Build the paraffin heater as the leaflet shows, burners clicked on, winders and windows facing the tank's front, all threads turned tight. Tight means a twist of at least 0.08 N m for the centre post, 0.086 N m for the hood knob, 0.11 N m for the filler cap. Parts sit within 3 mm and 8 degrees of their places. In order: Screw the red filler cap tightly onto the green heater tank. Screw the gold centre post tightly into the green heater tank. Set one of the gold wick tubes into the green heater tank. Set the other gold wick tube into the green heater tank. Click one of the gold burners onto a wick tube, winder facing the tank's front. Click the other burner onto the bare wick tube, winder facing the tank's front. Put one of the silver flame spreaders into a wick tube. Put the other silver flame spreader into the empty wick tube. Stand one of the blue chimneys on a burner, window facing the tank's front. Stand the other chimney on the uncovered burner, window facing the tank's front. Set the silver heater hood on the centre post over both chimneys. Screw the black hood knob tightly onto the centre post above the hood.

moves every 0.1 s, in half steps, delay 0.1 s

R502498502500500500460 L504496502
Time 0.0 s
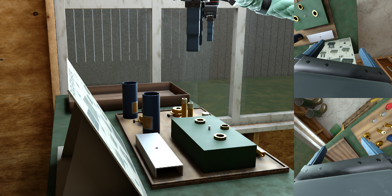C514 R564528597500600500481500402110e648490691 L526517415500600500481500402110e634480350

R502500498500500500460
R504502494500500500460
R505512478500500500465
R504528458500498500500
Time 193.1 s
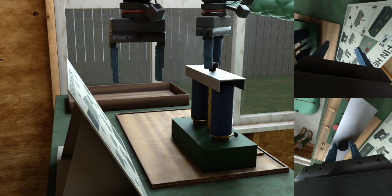C514 R546537477500600501442501419031e593485594 L498537432499600500403499476083e609483369

R504498502
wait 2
R504498502500544500500
R504498502500588500500
R504500502500604500500
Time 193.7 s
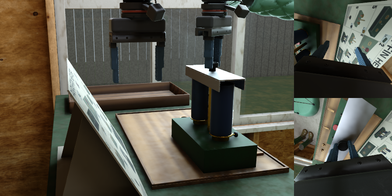C514 R546537477500600500432500427030e593485594 L498537433499600500403499476083e609483369

R504500502500604500500
R502500502500606500500
R502500502500602500500e501486480
R504500502500604500500
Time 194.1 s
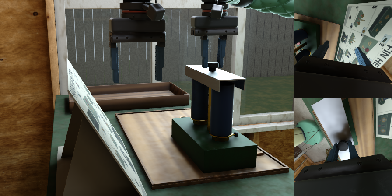C514 R546537477500600500400500498030e594481594 L498537433499600500403499476083e609483369

R504500502500604500500
R504500502500602500500
R502500502500604500500
R504500502500602500500
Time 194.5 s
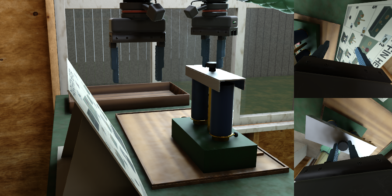C514 R546537477500600500428500570030e596475594 L498537432499600500403499476083e609483369

R504500502500604500500
R502500502500602500500
R504500502500604500500
R504500502500602500500e505478474
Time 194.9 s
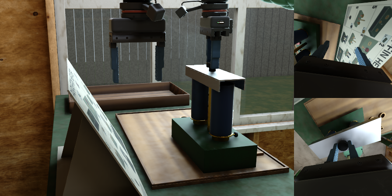C514 R546537477500600500499500600030e597470593 L498537432499600500403499476083e609483369

R502500502502598500500
R502500502502576500500
R504500502500550500500
R504500502500540500500
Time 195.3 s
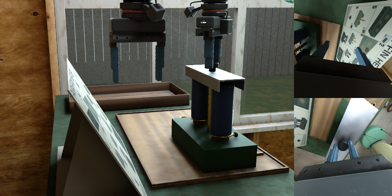C514 R546537477500600499563500578030e600463591 L498537432499600500403499476083e609483369

R502500502502536500500
R504500502502526500500
R504500502500518500500
R502496502500496500500
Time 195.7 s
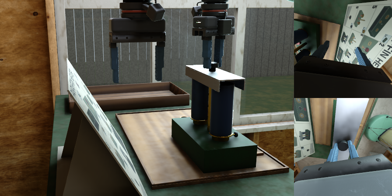C514 R546537477500600500580500561030e601460590 L498537433499600500403499476083e609483369

hold
hold
hold
hold
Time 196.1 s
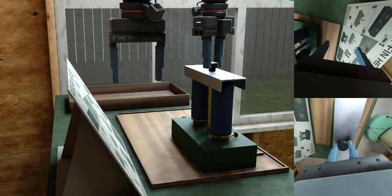C514 R546537477500600500579500561030e601460590 L498537433499600500403499476083e609483369

R504498502500506500500
R504498502500512500500
R504498502500514500500
R502498502500514500500
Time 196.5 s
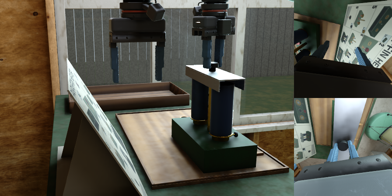C514 R546537477500600500582500558030e601460590 L498537433499600500403499476083e609483369

hold
hold
R504498502500504500515
hold
hold
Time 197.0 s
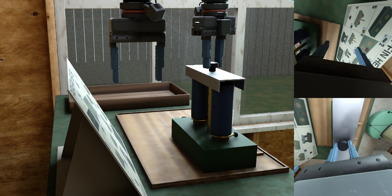C514 R546537477500600500584500554030e601459590 L498537432499600500403499476083e609483369

hold
hold
R502492502
R502488502
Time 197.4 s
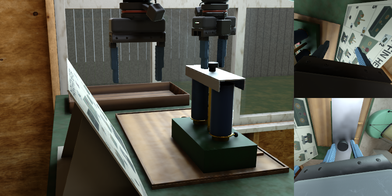C514 R546537477500600500585500553045e601459590 L498537433499600500403499476083e609483369

R504476502
R506462504
R513452515
R525452529
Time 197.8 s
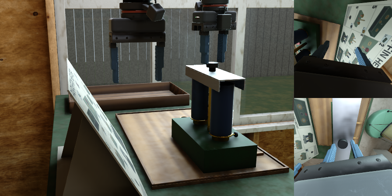C514 R546532477500600500585500553045e602457590 L498537433499600500403499476083e609483369

R540460550
R551470566
R560480579
R564488583
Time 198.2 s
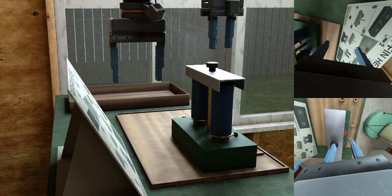C514 R554524487500600500585501553045e607451602 L498537433499600500403499476083e609483369

R564490585
R562490581
R553492566
R540494550
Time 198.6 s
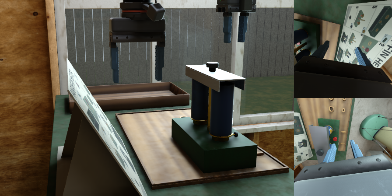C514 R567522505499600499585501553045e614447622 L498537433499600500403499476083e609483369

R525496531
R513496515
R506496506
hold
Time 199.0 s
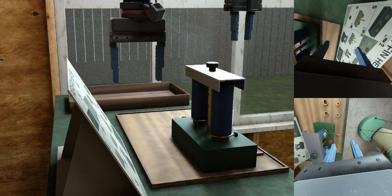C514 R573522512500600499585501553045e617446629 L498537432499600500403499476083e609484369

hold
hold
R504498502
hold
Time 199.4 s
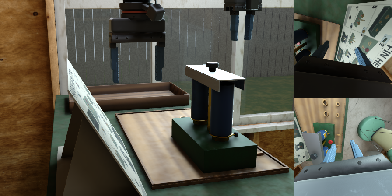C514 R573522512500600500585500553045e618446630 L498537433499600500403499476083e609484369

hold
hold
hold
hold
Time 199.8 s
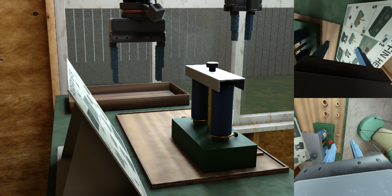C514 R573522512500600500585500553045e618446630 L498537433499600500403499476083e609484369

done
